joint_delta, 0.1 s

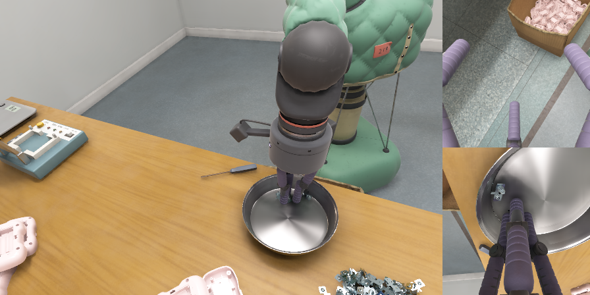R joints 33 64 -5 36 -22 70 -107, 618 -616 781, 1 -9 -100, 98 -21 3, 12. L joints 6 37 16 83 42 52 68, 600 49 855, 6 -79 -62, -98 -17 13, 102. Torso joints 109. Camera 868 -761 1171, -72 12 -68, 29 95 -14

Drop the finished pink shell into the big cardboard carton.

R501500501501500498499500
